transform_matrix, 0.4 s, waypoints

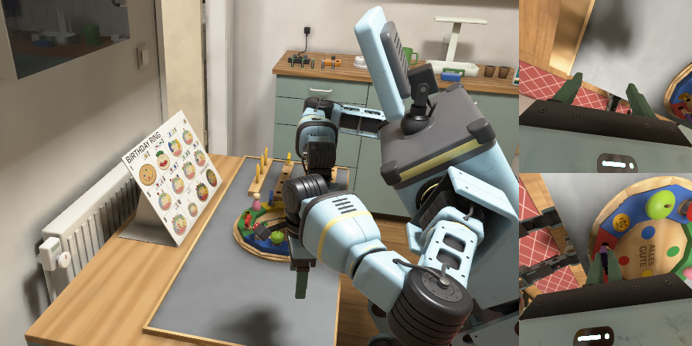R 384 39 97, 0 0 -100, 100 1 0, 9. L 391 353 150, 0 1 -100, 26 -96 -1, 80. Base. Camera 330 1111 781, 18 -88 -45, -98 -21 3
right matrix: -0.010 1.000 -0.004 0.384 1.000 0.010 0.000 0.039 0.000 -0.004 -1.000 0.097; gripper: 0.009
left matrix: 0.964 0.265 -0.004 0.391 0.265 -0.964 0.006 0.353 -0.002 -0.007 -1.000 0.150; gripper: 0.080
base: 0.000 0.000 0.000

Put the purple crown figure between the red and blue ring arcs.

right matrix: -0.012 1.000 -0.002 0.384 1.000 0.012 0.002 0.039 0.002 -0.002 -1.000 0.079; gripper: 0.000
left matrix: 0.964 0.265 -0.004 0.390 0.265 -0.964 0.006 0.353 -0.002 -0.007 -1.000 0.151
